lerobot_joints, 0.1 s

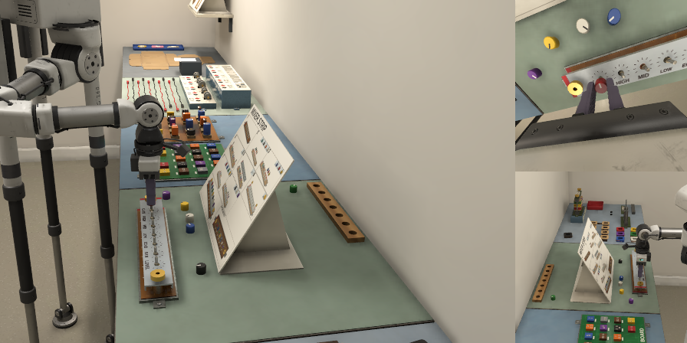R joints 81 81 -96 132 -100 91 10, 581 -86 75, 0 0 -100, 65 -76 0, 21. Torso joints 673. Base. Camera 1445 -987 670, -48 79 -39, 84 54 4
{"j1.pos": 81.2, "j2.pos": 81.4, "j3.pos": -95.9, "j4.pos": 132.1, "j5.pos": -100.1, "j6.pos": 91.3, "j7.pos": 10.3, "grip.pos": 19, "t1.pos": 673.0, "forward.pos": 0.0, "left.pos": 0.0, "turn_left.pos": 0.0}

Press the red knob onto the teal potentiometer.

{"j1.pos": 81.2, "j2.pos": 81.1, "j3.pos": -96.8, "j4.pos": 131.9, "j5.pos": -101.0, "j6.pos": 90.9, "j7.pos": 10.2, "grip.pos": 0, "t1.pos": 673.0, "forward.pos": 0.1, "left.pos": 0.0, "turn_left.pos": 0.0}
